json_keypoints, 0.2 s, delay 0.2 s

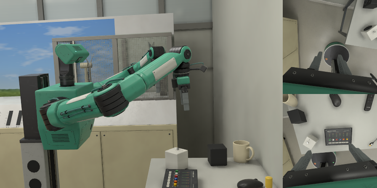R 635 -246 345, 7 3 -100, 7 -100 -3, 110. L 502 228 348, -1 0 -100, -1 -100 0, 45. Camera 599 -1602 586, -10 98 -14, 99 10 -5
{"right": {"points": [626.7, -250.0, 464.5, 631.0, -181.4, 346.6, 639.8, -311.0, 343.1]}, "left": {"points": [502.3, 228.5, 468.4, 501.1, 195.8, 348.4, 502.1, 261.1, 348.3]}}

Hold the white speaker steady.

{"right": {"points": [578.3, -238.1, 405.8, 593.0, -156.0, 297.7, 627.5, -280.8, 285.9]}, "left": {"points": [528.6, 151.9, 435.2, 526.4, 118.9, 315.3, 530.5, 184.1, 315.1]}}
